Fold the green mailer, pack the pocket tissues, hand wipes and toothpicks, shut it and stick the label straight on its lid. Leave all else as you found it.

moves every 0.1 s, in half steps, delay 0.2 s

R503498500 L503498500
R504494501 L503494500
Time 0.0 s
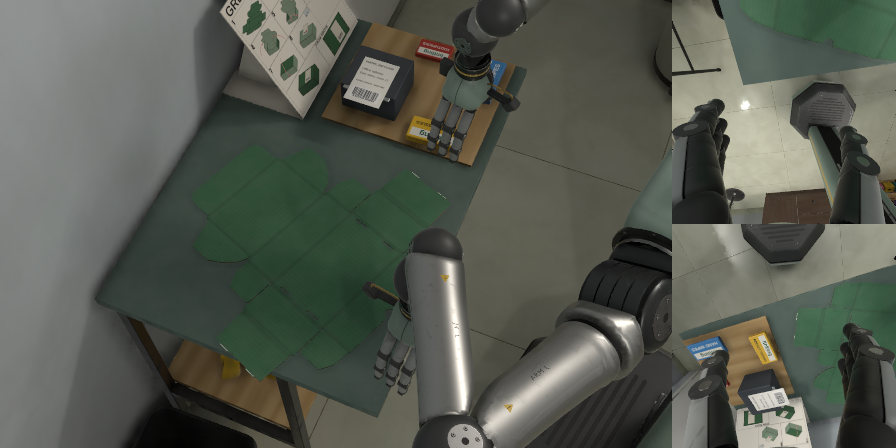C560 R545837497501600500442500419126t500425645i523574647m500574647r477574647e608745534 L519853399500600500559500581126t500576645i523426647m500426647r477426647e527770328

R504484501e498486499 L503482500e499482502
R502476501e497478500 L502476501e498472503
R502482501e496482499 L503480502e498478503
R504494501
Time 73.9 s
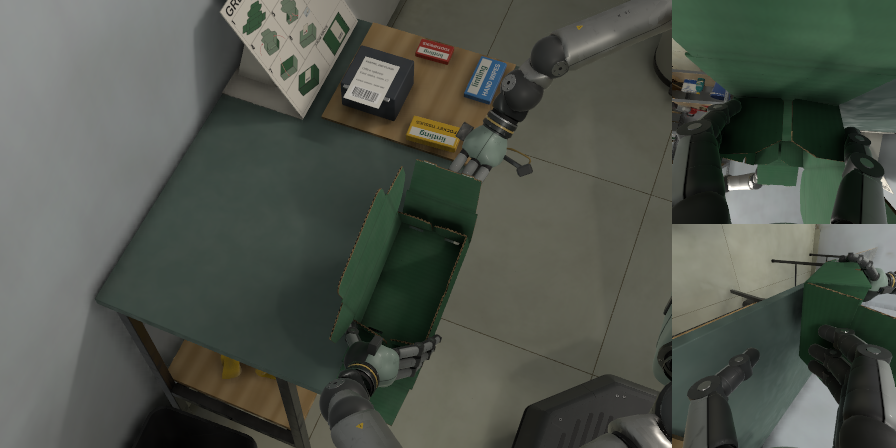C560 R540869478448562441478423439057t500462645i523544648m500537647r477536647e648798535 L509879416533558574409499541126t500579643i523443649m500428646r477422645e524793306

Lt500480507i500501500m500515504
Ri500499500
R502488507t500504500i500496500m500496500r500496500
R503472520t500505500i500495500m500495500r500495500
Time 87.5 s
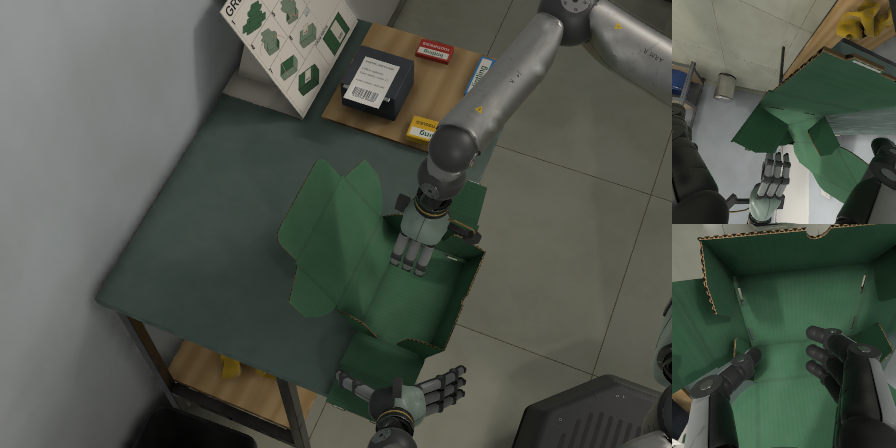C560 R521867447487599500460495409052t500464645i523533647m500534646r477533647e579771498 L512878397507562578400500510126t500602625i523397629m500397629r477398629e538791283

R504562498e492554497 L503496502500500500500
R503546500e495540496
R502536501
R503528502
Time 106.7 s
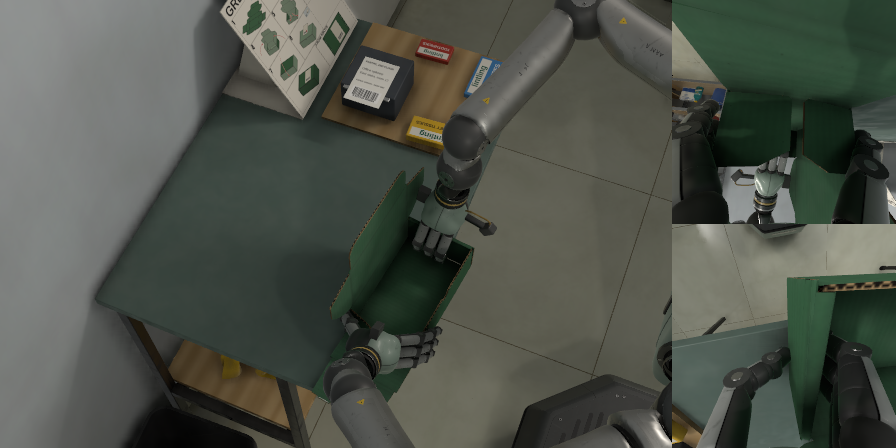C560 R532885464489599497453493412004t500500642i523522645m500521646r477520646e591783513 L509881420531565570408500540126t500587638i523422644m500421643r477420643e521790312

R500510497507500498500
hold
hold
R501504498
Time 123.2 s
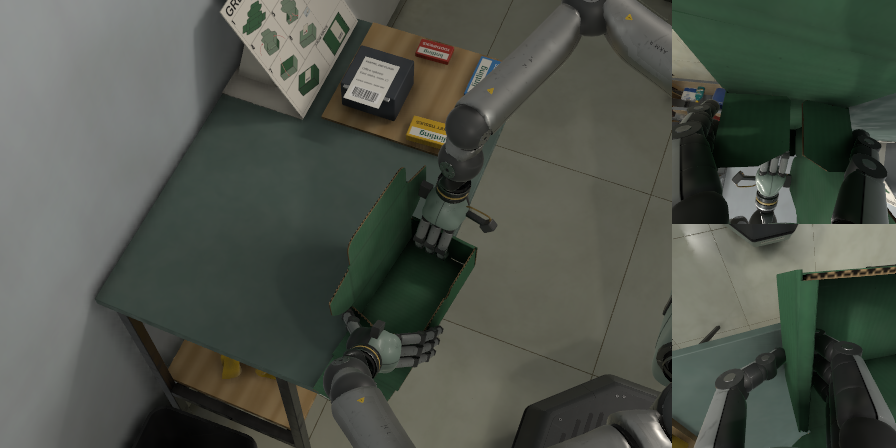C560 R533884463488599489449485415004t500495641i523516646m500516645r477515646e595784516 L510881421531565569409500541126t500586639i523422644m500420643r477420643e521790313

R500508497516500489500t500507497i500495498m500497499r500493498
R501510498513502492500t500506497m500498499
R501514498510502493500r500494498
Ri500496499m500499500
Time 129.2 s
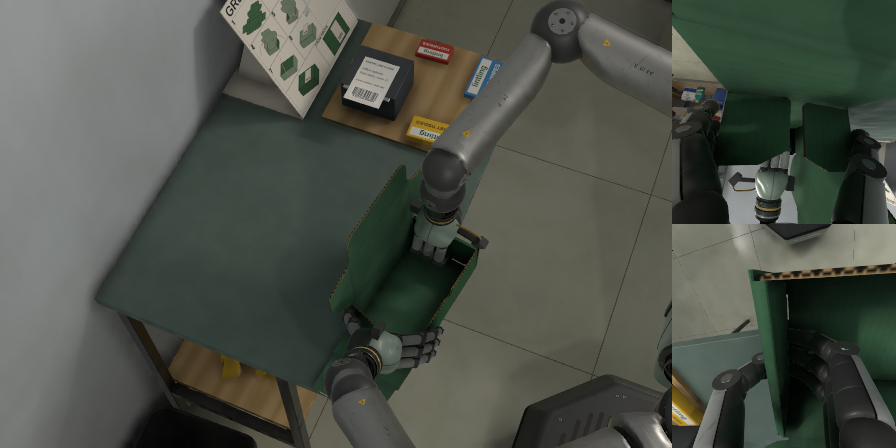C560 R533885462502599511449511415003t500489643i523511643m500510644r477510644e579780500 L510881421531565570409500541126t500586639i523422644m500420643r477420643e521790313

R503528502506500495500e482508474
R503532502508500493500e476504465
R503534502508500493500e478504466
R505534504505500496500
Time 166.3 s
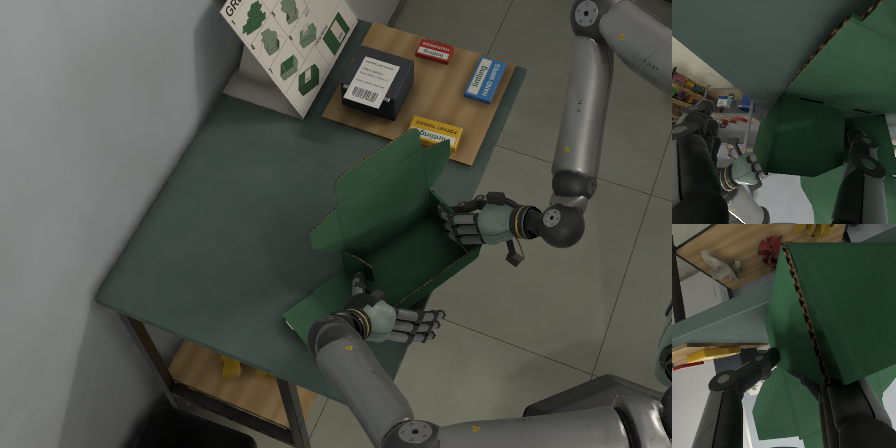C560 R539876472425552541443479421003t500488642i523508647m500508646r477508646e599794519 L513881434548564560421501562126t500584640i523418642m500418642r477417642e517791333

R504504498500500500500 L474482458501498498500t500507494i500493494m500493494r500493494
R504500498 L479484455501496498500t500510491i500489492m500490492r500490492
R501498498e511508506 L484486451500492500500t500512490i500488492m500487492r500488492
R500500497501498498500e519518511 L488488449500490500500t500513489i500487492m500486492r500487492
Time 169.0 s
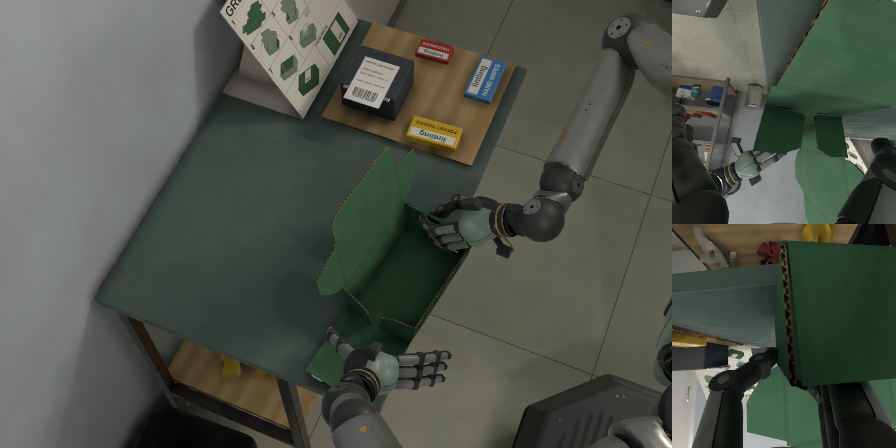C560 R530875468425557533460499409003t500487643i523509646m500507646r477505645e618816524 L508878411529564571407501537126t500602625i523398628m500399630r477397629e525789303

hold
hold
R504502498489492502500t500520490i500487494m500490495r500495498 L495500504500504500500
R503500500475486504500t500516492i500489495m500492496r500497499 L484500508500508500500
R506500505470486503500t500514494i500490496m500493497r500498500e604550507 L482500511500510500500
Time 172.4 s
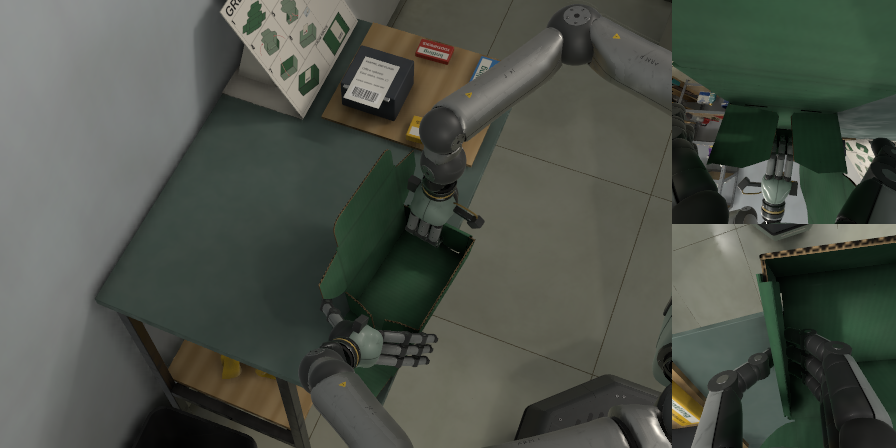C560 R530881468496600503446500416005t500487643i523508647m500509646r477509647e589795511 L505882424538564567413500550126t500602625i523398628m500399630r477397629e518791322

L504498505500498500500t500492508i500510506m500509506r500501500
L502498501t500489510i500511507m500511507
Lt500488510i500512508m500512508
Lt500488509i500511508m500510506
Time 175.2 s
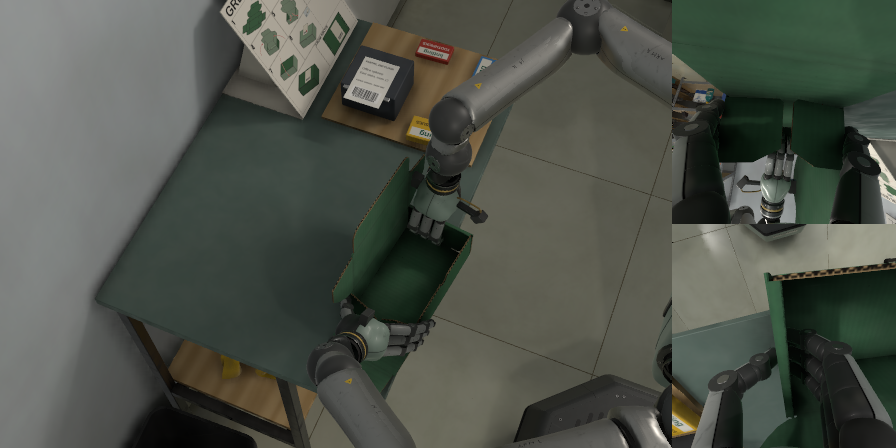C560 R530881469492600497447493415003t500488642i523508646m500508646r477509647e593794515 L507881426537564567412500548126t500577644i523427647m500423645r477417640e519792321

R500520500512500494500t500522489i500485493m500485493e471488471 Lt500488504i500512503m500509503
R500522500512500494500e468496469
R500526500510500493500e469494467
R502528501509500494500e471496471
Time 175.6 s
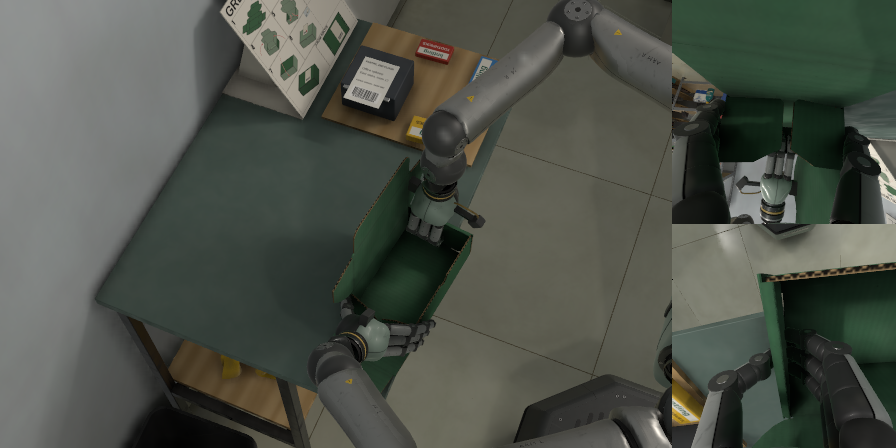C560 R530881469496600505448502415003t500487642i523508646m500508646r477508646e588789510 L507881426537564567412501548126t500577644i523428647m500424646r477417640e518792321

hold
Lm500506503
R502526504501498498500
hold
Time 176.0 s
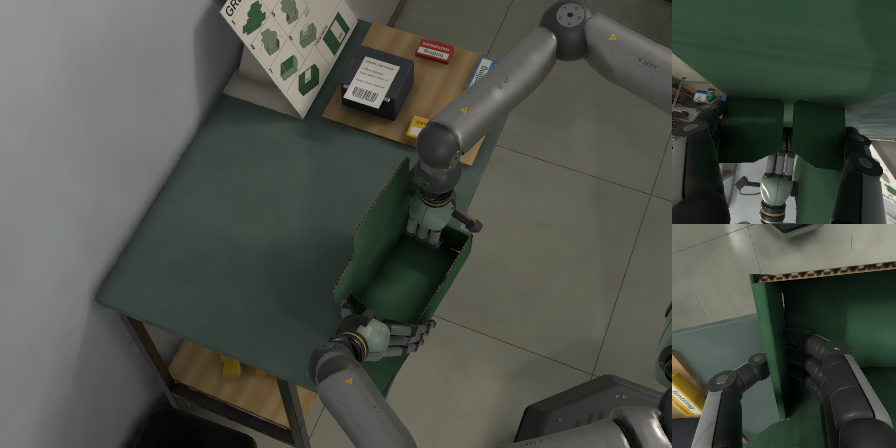C560 R530881468499600509448508415003t500486642i523507645m500507645r477508646e584786506 L507881426537564567412501548126t500577644i523428647m500425646r477417640e518792322

Lt500491504i500509503m500506502
Lt500497501i500503501m500502501
Lt500501500i500499500m500500499
Lr500499499
Lt500500499i500499500m500499500r500498499
Lt500500499i500499500m500498499r500497498
Lt500501499i500498499m500497499r500497498
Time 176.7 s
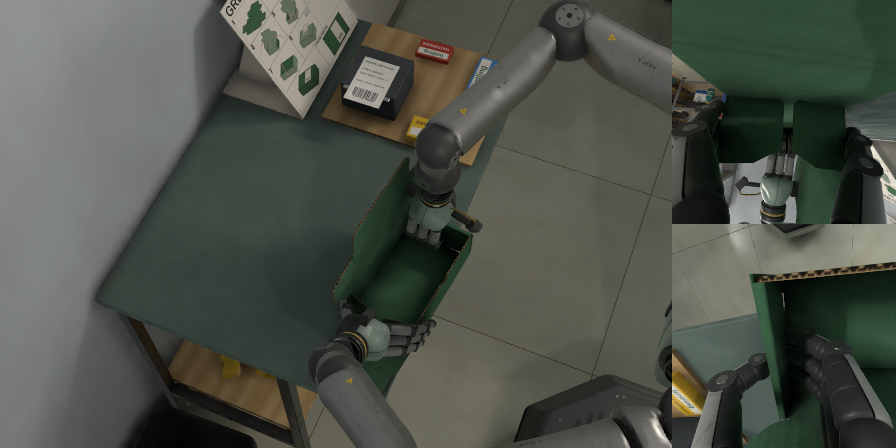C560 R530881468500600510448508415003t500486642i523507645m500507645r477507646e583786505 L507881426537564567412500548126t500580643i523426646m500423645r477417640e518792322

Lt500502499r500499499
Lt500502499r500501500
Lr500502501
Lt500502499i500496498m500498499r500500501
R502528504501500498500 Li500494497r500499501
R502532504504500498500e486502485
R502534504505500496500e483498480 Lr500500501
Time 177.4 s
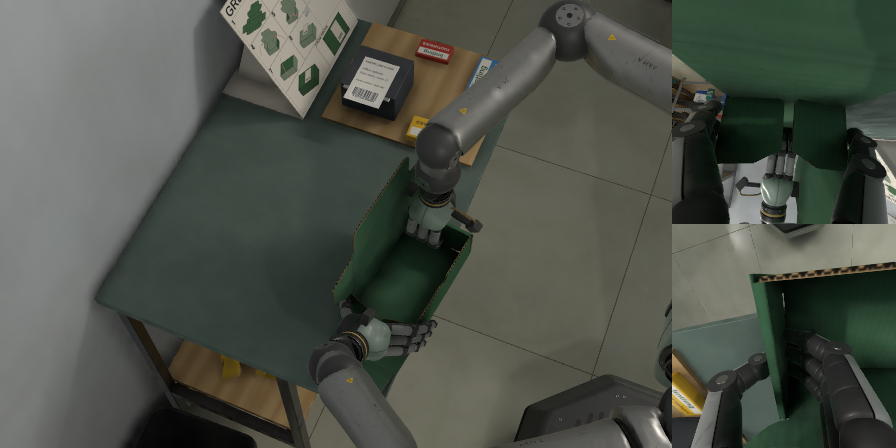C560 R530881468500600510448508415003t500486642i523507645m500507645r477507646e583786505 L507881427537564567412500548126t500581641i523423645m500419643r477415639e518792322

R502534504505500496500e484504481 Lr500501501
R502536504504500495500e484504481 Lt500501500r500502502
R504538505504498495500e486506482 Lr500503502
R504538505505498496500e484506478 Lr500503502
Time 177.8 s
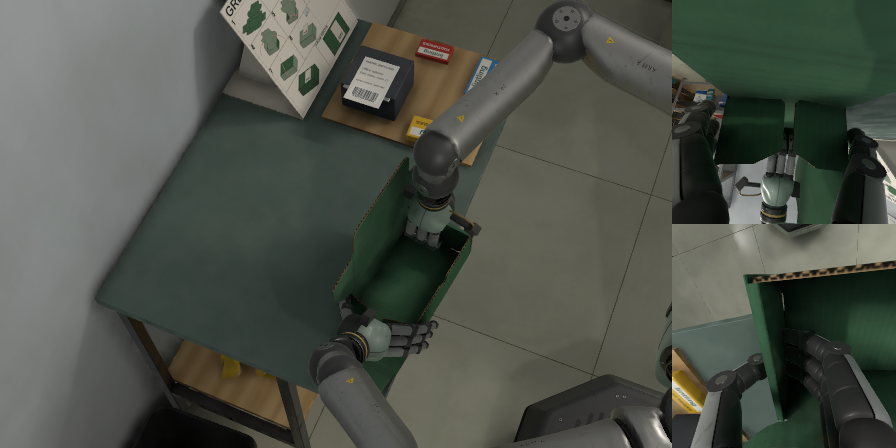C560 R530882468501599513448512416003t500485643i523506644m500506644r477506645e581784502 L507881426537564567412500548126t500583641i523419643m500419643r477414640e518792322

R504538505e487508483
Re493510490 Lr500503502
R505534506501500498500
hold
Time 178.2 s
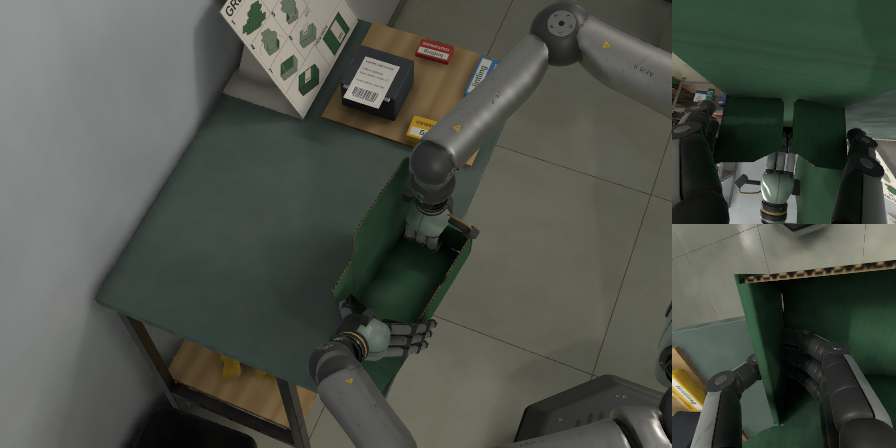C560 R530883468503599516448515416003t500484643i523505644m500505644r477505644e579781499 L507881426537564567412500548126t500583641i523419643m500419643r477416641e518792322

Lr500503502
hold
hold
R504528508493498502500t500522491i500493498m500492498r500491498 Lt500502499i500498498m500498498r500501500
R504522508487498508500t500516494i500496499m500495499r500494499e520504527 Lt500505496i500494496m500495496r500497497
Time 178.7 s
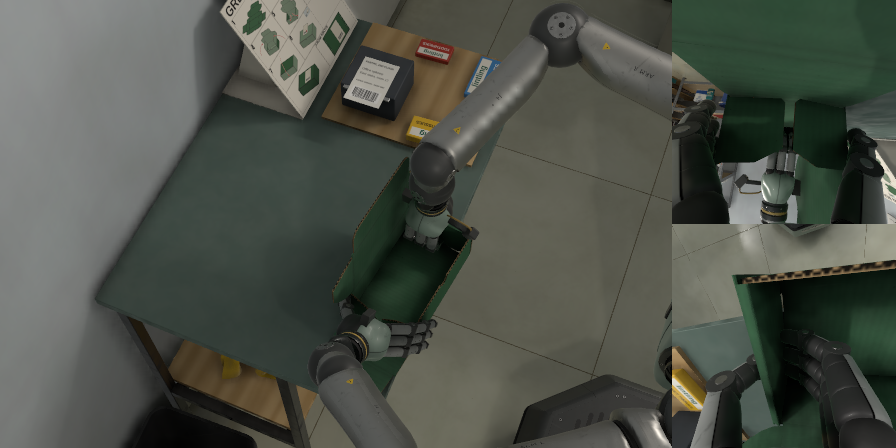C560 R530883468503599516448516416003t500484643i523504644m500505644r477505644e578781498 L507881426537564567412500548126t500583641i523419643m500419643r477417642e518792322

R506518509486500509500t500512496i500498500m500497500r500496500e525492531 Lm500495496r500497496
R505512506486500509500t500510497i500499500m500498500r500497499e528492533 Lr500496496
R504506505484500508500t500508498i500499500m500498500r500497499
R504502505486500509500t500506499r500497499 Lr500498499
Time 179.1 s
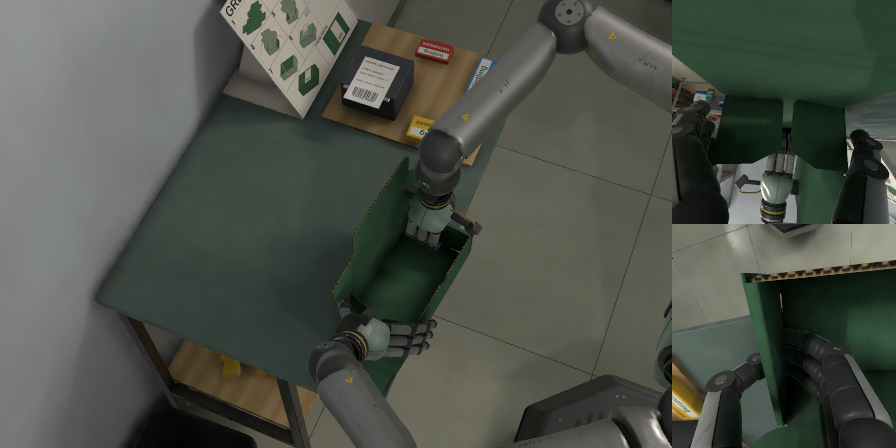C560 R530883468499600508448506415004t500484643i523506645m500506645r477506646e582779503 L507881427537564567412500548126t500587638i523414640m500415639r477415639e518792322

R503502502t500505499i500498500r500497499
R502502501t500504499i500498500m500497499 Lr500500501
R500502500499498502500t500503499
Rr500497499 Lr500502502
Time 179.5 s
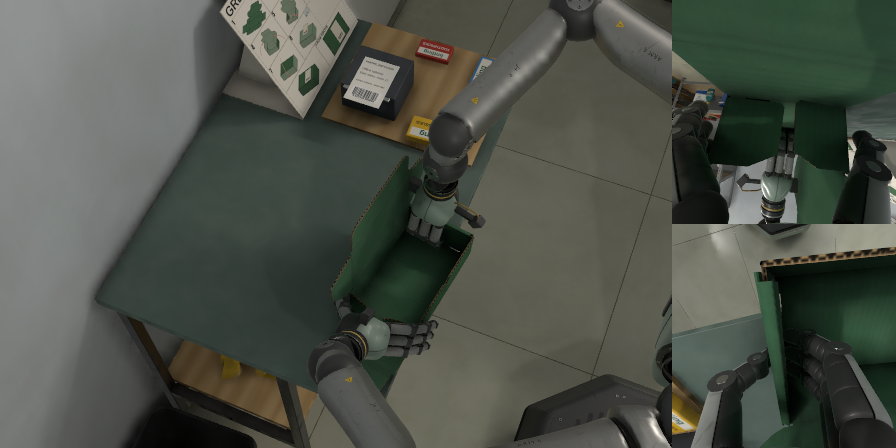C560 R530883469494600500447497415005t500484644i523507646m500507646r477507646e587779509 L507881427537564567412500548126t500588637i523413639m500413639r477412637e518792321

Rm500498499
Rt500503499i500498499r500498499
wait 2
R506500495498500503500t500501500i500499500m500499500r500499500 Lt500504497i500496497m500496497r500498498
R512500491t500501500i500500501m500500501r500500501
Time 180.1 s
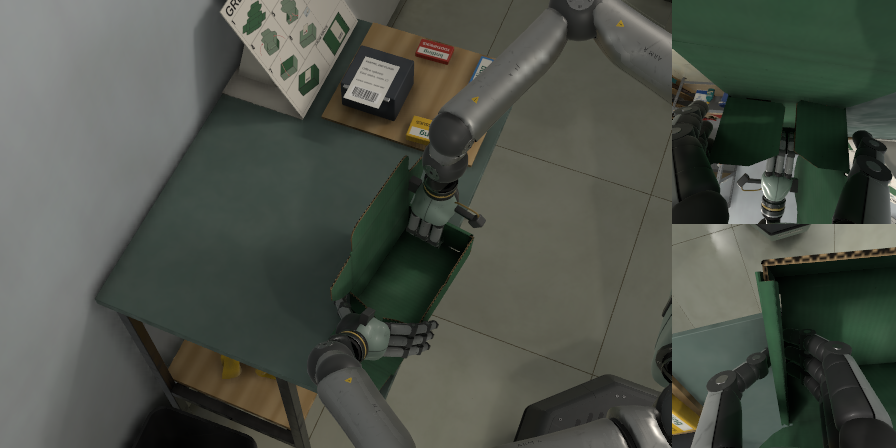C560 R530883469494600500448497415006t500484644i523507646m500507646r477507646e588779510 L507881427537564567412500548126t500588637i523413639m500413639r477412638e518792321

R509500494t500499500i500501500m500501500r500501500 Lr500498498
Lr500498498
R501500498i500501499m500501499r500502499 Lr500499499
Rt500498500m500502500r500502500
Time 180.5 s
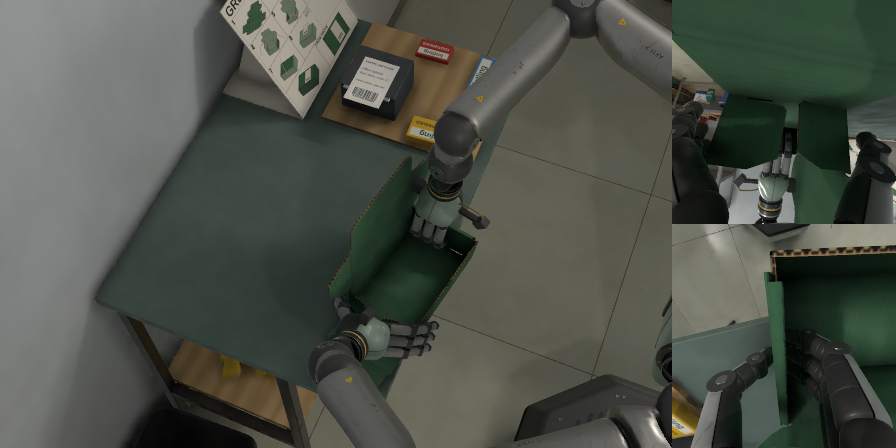C560 R531883468493600499448495415008t500483644i523509646m500508646r477508646e589779511 L507881427537564567412500548126t500591635i523410636m500410636r477410636e519792321

Ri500502500m500502500r500502500 Lr500500501
Rt500498500m500502500
Rm500501500
Rt500499499r500501500 Lr500501500
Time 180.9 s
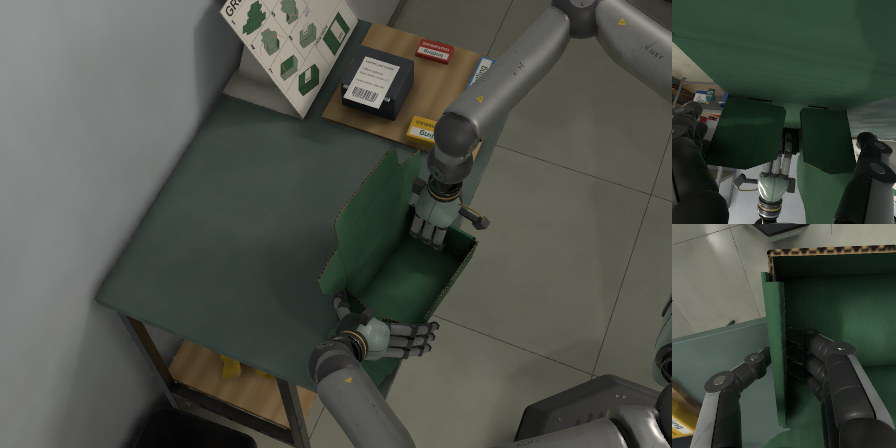C560 R531883467493600499448495415012t500481644i523511646m500510646r477510646e589779511 L507881427537564567412500548126t500592634i523409636m500409636r477409635e519792321

Ri500499499
Rt500501500
R502500501
R500500503i500498500
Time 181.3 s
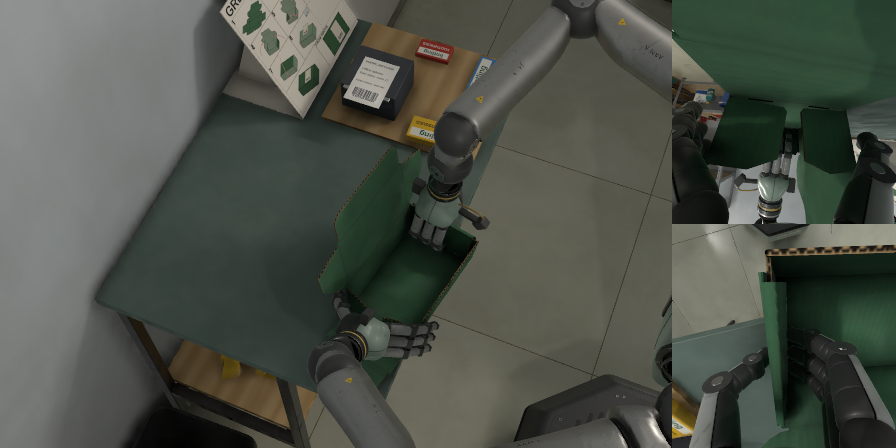C560 R531883467493600499448495415014t500479644i523512646m500511646r477511646e589779511 L507881427537564567412500548126t500592634i523409636m500409636r477410636e519792321

hold
Rm500499500
hold
Ri500498499
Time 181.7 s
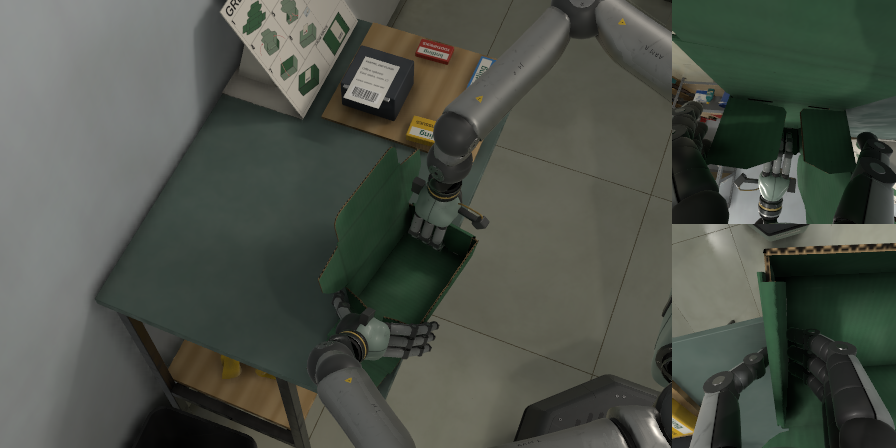C560 R531883468493600499448495415014t500480644i523511646m500511646r477511646e589779511 L507881427537564567412500548126t500592634i523409636m500409636r477410636e519792321

Rt500499500i500501500m500498500r500498500
Rm500496500r500496500
hold
Rm500501500r500496500
Rm500499500r500501500
Rt500511497i500495499m500495498r500496498
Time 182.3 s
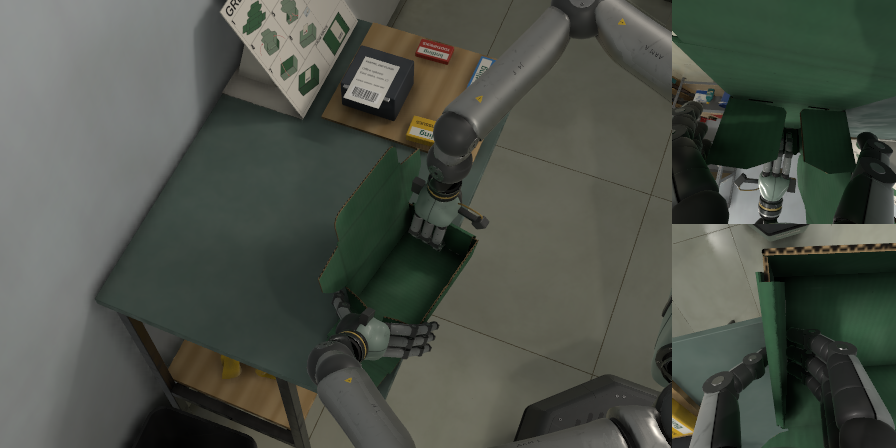C560 R531883468493600499448495415013t500479644i523512646m500509647r477508646e589779511 L507881427537564567412500548126t500592634i523409636m500409636r477410636e518792321

Rt500521491i500490496m500488495r500490495
Rt500527487i500486494m500485493r500486493
Rt500522489r500487494
Rt500522489i500488495m500485493r500486494
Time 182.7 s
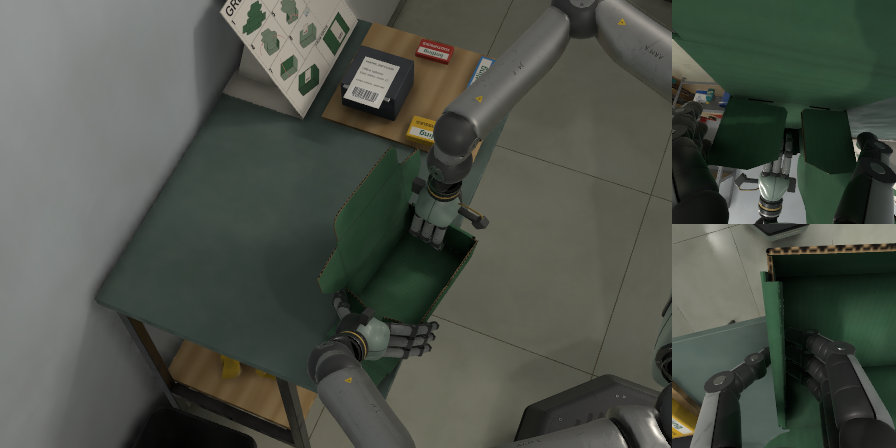C560 R531883468493600499448495415005t500484643i523508645m500507646r477506645e589779511 L507881427537564567412500548126t500592634i523409636m500409636r477410636e518792321

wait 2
R503500500
R503504500504500498500 L503494502
R501508498506502495500 L504492505
R501510498509502494500 L502492507
R501514498509502494500 L502494504
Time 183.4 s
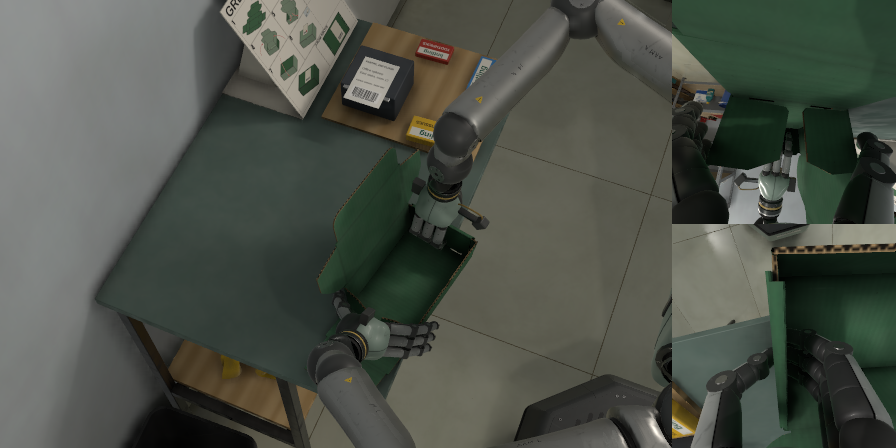C560 R531883468493600500448496415003t500485643i523507645m500506645r477505645e588780510 L507881427537564567412500548126t500592634i523409636m500409636r477410636e518792321

R501518498508502493500
R503520500506502495500
Rt500524488i500490496m500487495r500488495
R503520502 L500500503
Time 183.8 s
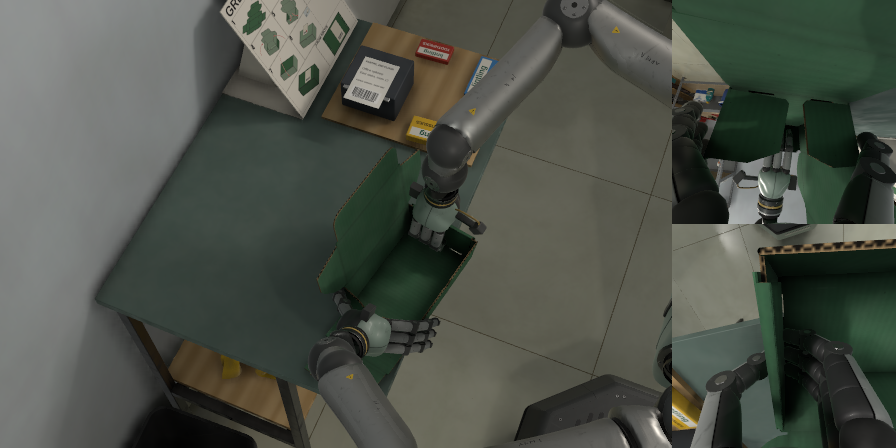C560 R531884467497600506447504416003t500484643i523506644m500505645r477504645e584779506 L507879428537564567412500548126t500592634i523409636m500409636r477410636e518791322

hold
hold
hold
hold
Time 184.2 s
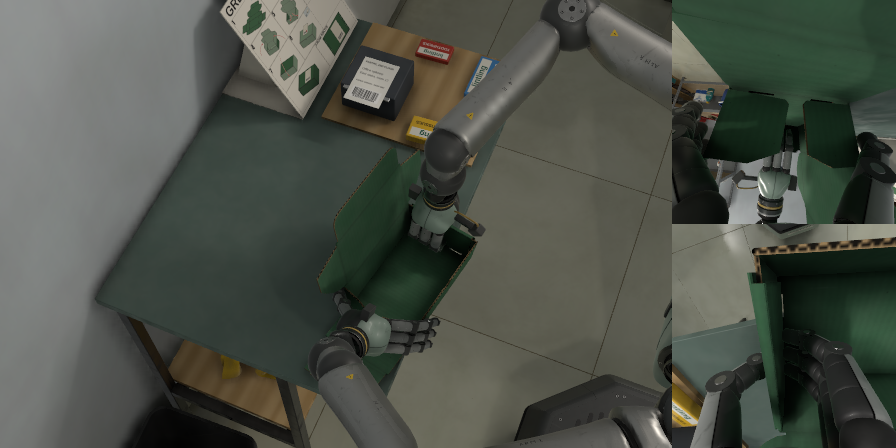C560 R531884467498600508446505416003t500484643i523506644m500505645r477504645e583779505 L507879428537564567412500548126t500592634i523409636m500409636r477410636e518792322

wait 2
R503522502 Lt500498502i500505504m500503503r500503503
R503526502 Lt500494504i500509506m500507505r500506505
Lt500491507i500512508m500510507r500509507
Lt500496503i500512507m500512507r500511507
L500500503t500502499i500512505m500501500
Lt500502498i500512503m500498498r500500499
Lt500496502i500504501m500500501r500502501
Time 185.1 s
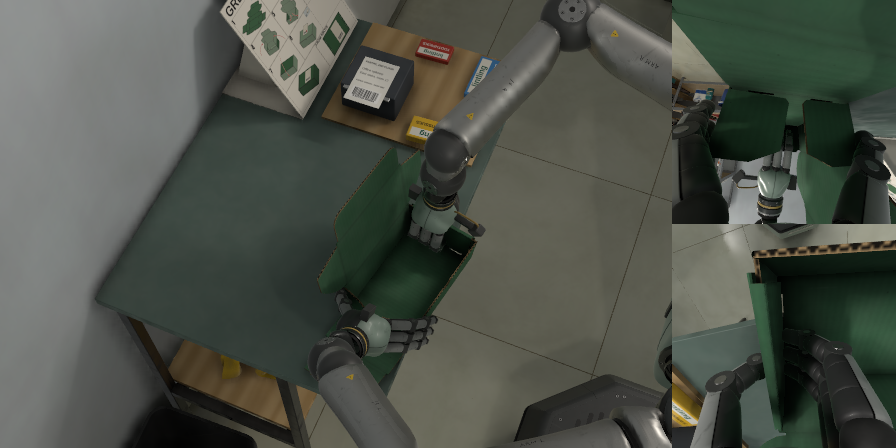C560 R531884467498600508446505416003t500484643i523506644m500505645r477504645e583780505 L507879428537564568412500548126t500589637i523420643m500416641r477416641e518792322

Lt500485508i500501501m500507504r500508503
Lt500474511i500506503m500514506r500515506
Lt500467513i500513505m500519507r500520508
Lt500471510i500513504r500517506
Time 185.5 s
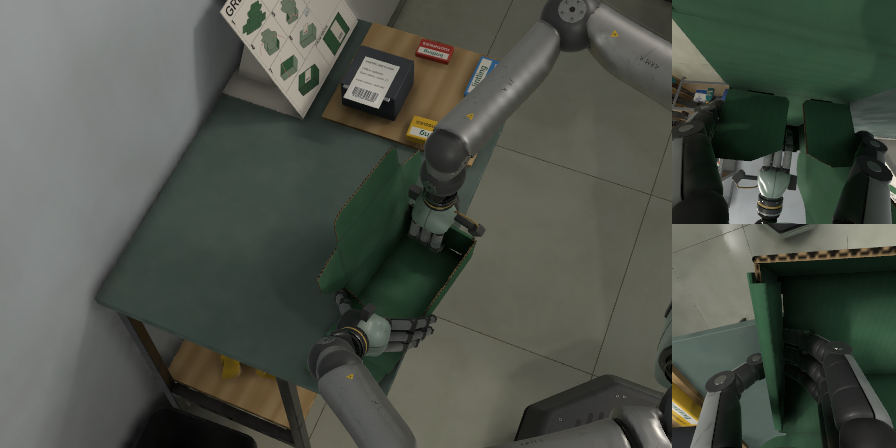C560 R531884467498600508446505416003t500484643i523506644m500505645r477504645e583780504 L507879428537564567412500548126t500588637i523428646m500417641r477418642e518792322

Lt500471509i500519505m500513505r500517506
Lt500470509i500521504r500518506
Lt500469509
Rt500522490i500491496m500488495r500489495 Lm500510504
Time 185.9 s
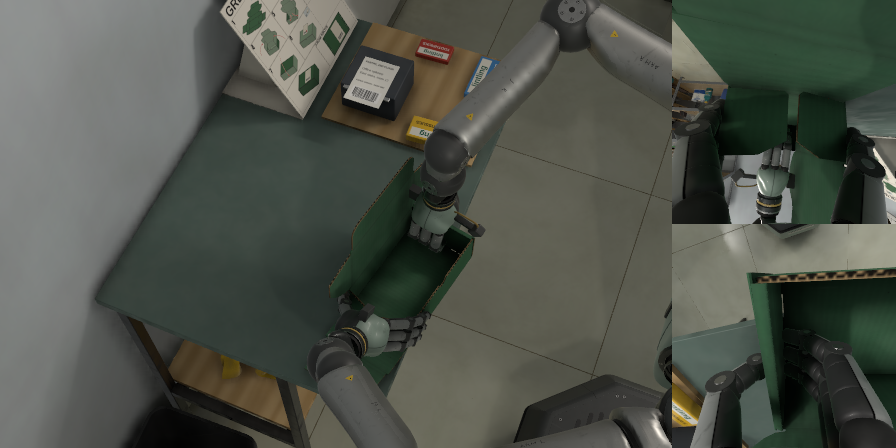C560 R531884467498600508446506416003t500484643i523506644m500505645r477504645e583780504 L506879428536564568412500547126t500579642i523431648m500428646r477427646e518791322

Rt500519492i500493497m500490496r500491496
Rt500516493i500494498m500491496r500492497
Rt500515494i500495498m500492496r500493497
Rt500514495i500496499m500493497r500494498
Rt500514495i500497499m500494498r500495498
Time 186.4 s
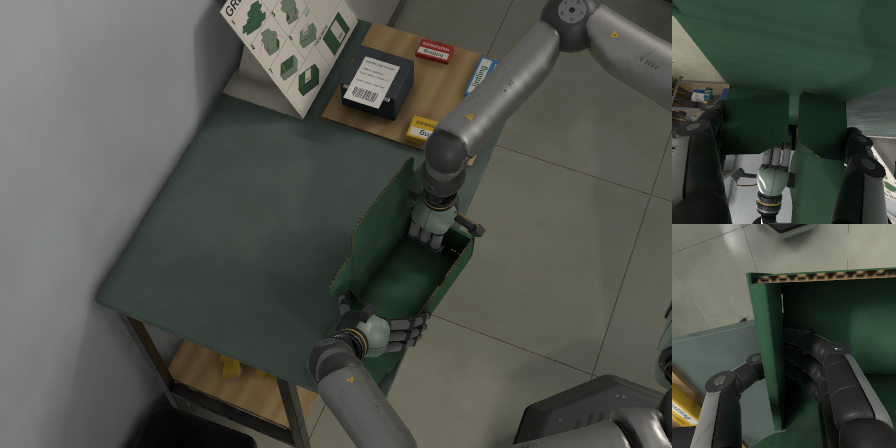C560 R531884467498600508446506416004t500484643i523506644m500505645r477504645e583780504 L507879427536564568412500547126t500580642i523432648m500428647r477428647e518791321

Rt500513495 Lt500469509i500521504m500510503r500516505
Rt500513496
Rt500512496i500497499m500494498
hold
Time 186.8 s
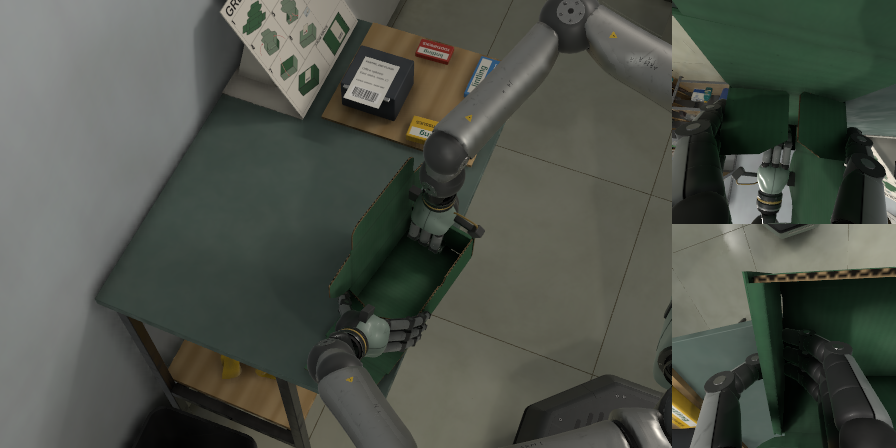C560 R531885467498600508446506416004t500483643i523506644m500505645r477504645e583780504 L506879427536563568412500547126t500580642i523432648m500428647r477428647e519791321

Rm500495498r500496498
Rt500515495i500496499m500493498r500494498 Lt500470509i500522504m500508503
Rt500523489i500491496m500488495r500490495
Rt500524488r500489495 Lt500478507i500517503m500506502r500512504
Rt500524488i500490496 Lt500493503i500506502m500502501r500504502
Rm500488494 Lt500501500i500499500m500500501r500499500
Lm500499500
Li500499500
Lt500499500i500499500m500500501r500500501
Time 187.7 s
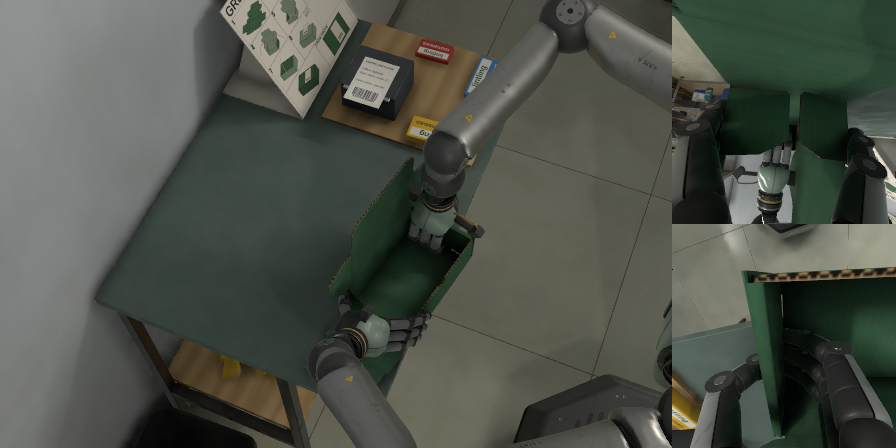C560 R531885467498600508446505416004t500484643i523506644m500505645r477504644e583780504 L507879427537564568412500548126t500582641i523431648m500427646r477426646e518791321

Lt500500499i500497499m500499499r500498499
Lt500502498i500492497m500494497r500494497
Lt500505496i500488494m500490494r500491494
Lt500508493i500485491m500485490r500487491
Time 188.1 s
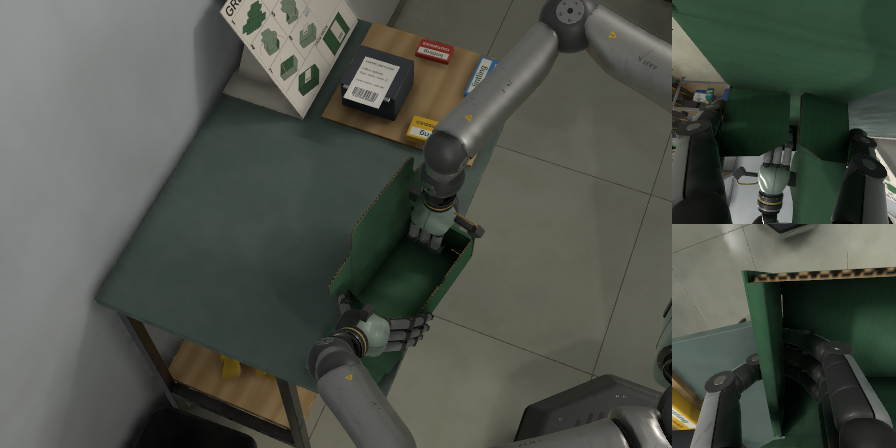C560 R531885467498600508446505416003t500484643i523506644m500505645r477504644e583780505 L507879428537564568412500548126t500584640i523430648m500424646r477423646e518791322

Lt500506496m500491494r500492494
Lt500503498m500496497
Lt500500501
R504518501 Li500498499
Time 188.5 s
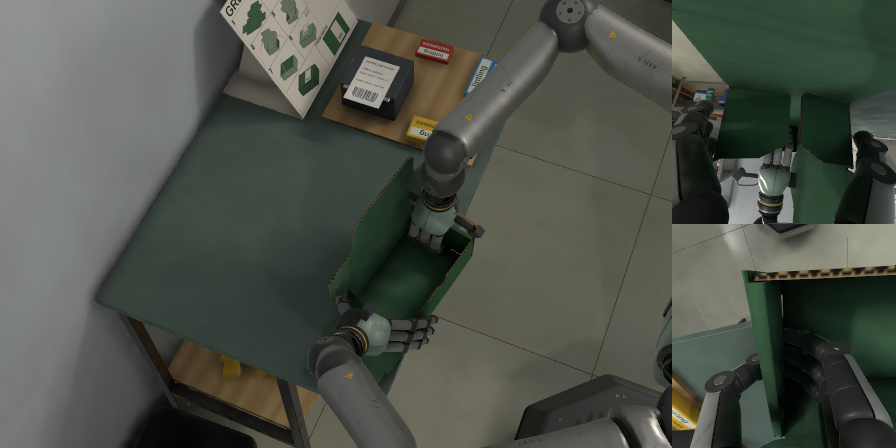C560 R531885467498600507446505416003t500484643i523506644m500505645r477504644e583780505 L507879428537564567412500548126t500590635i523416640m500412638r477413638e518792322

R504520501
R504520501
L498498499
L493490490
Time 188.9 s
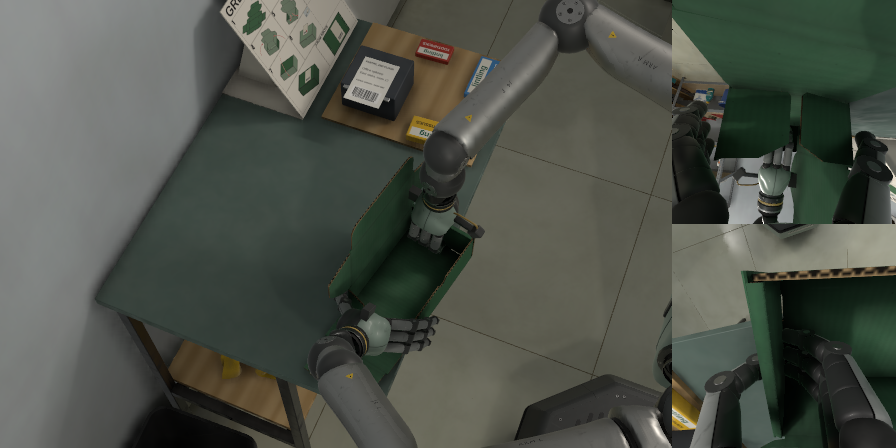C560 R531885467498600508446505416003t500484643i523506644m500505645r477504644e583780504 L507879428537564567412500548126t500590636i523412638m500411638r477412638e518791322

L484482478
L483478473
L479476472
L477474468501502498500
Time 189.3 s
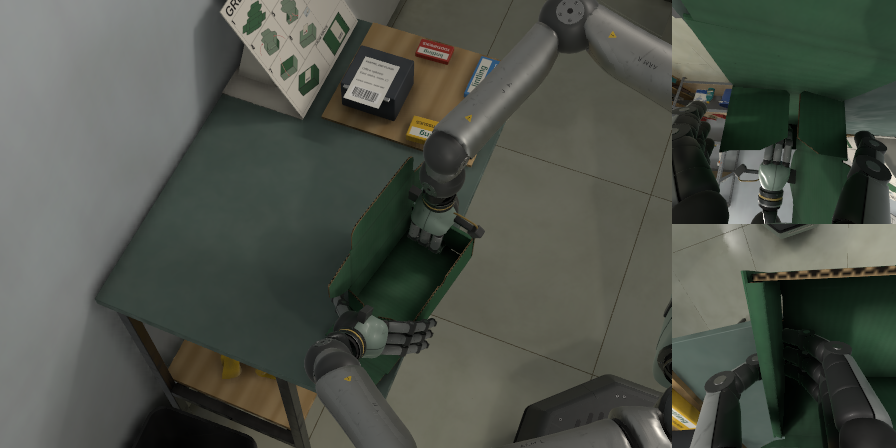C560 R531885467498600508446505416003t500484643i523506644m500505645r477504644e583780504 L506877426537564567412500548126t500590636i523412638m500411638r477412638e519790320

L471474461505502496500
L469474457507504498500
L473474455508502496500t500495503i500503502m500503502r500501501
L505472449510494493500t500492505i500507504m500506504r500505503
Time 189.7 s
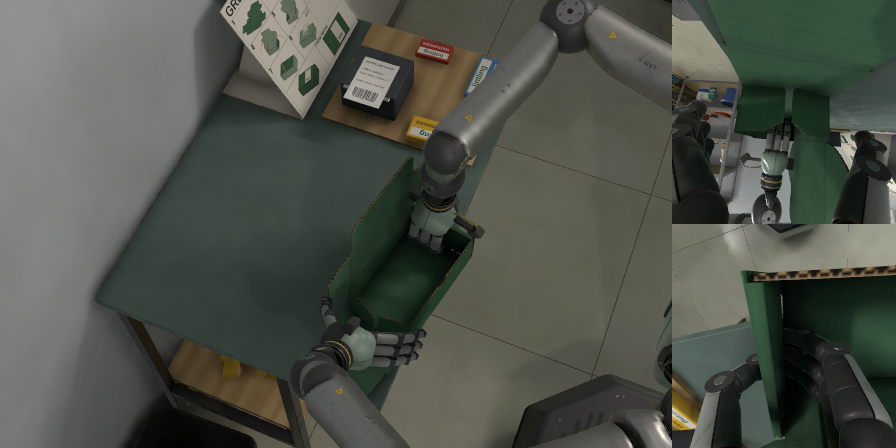C560 R531885467498600508446505416003t500484643i523506644m500505645r477504644e583780504 L500872418538562568413500549126t500590636i523412638m500411638r477412637e520787315

R504520501 L540472445513484492500t500489507i500510506m500509506r500508506
L564476470516480492500t500488507i500511507m500511507r500511507
L575482503518480493500t500488505i500511506m500512506r500511507e537518430
L582488531518482493500t500489503i500511503m500512504r500512504e529520454
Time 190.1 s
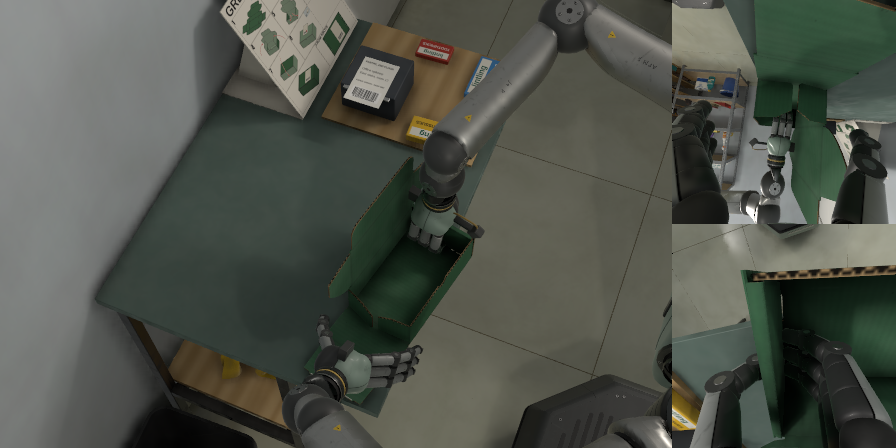C560 R531885467498600508446505416003t500484643i523506644m500505645r477504644e583780504 L501866407537555575411500545126t500584640i523417641m500416641r477415640e525787302

L584492545518484493500i500512501m500512501r500512502e523528469
L582496553516486495500t500497500i500505500m500506500r500511500
L578500560516488495500i500504500m500504500r500505500
L573504566516492495500t500498500i500503500m500503500r500504500
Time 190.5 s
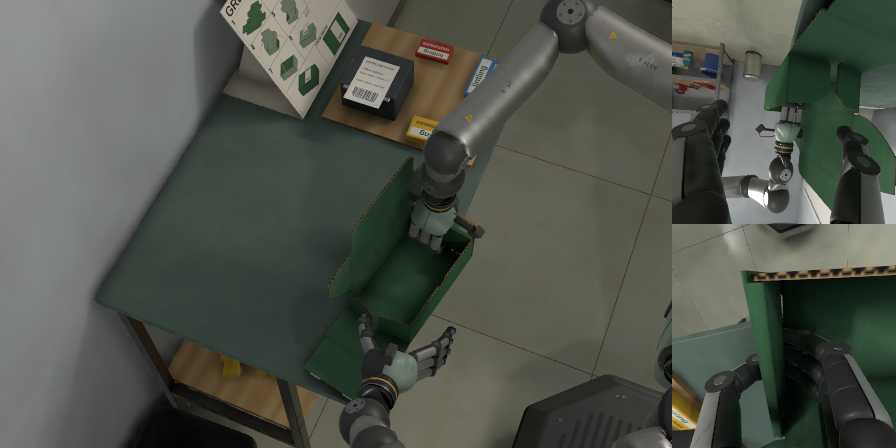C560 R531885467498600508446505416003t500484643i523506644m500505645r477504644e583780504 L517863411529543585405500532122t500571645i523432647m500431647r477430647e532792290

L574508572516494495500t500497500
L571508572515494496500t500496500e480544545
L571510569515494496500t500496500e479546552
L565508567511496498500t500498500i500501500m500502500r500502500
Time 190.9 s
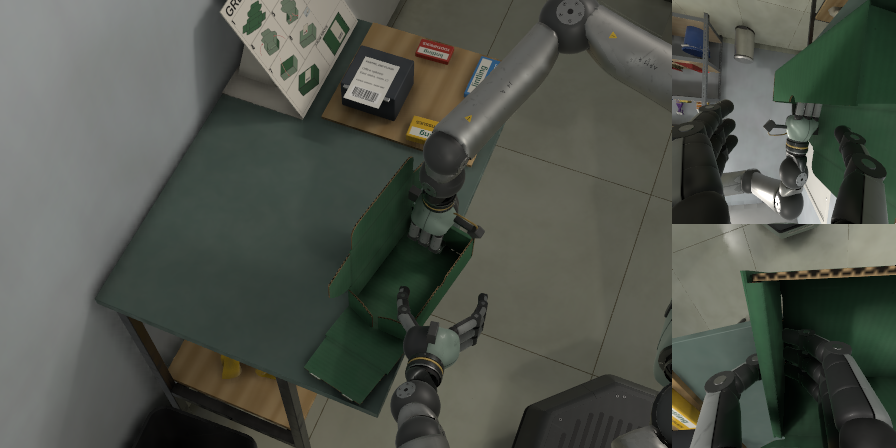C560 R531885467498600508446505416003t500484643i523506644m500505645r477504644e583780504 L533863425524532592403500525115t500569645i523436647m500436647r477437647e531801294

L556508566508496499500t500494502i500504501m500504501r500504501
L544508562t500499500i500500499m500499500r500499500
L539510558i500499500m500499500
L532504551t500501499r500498500
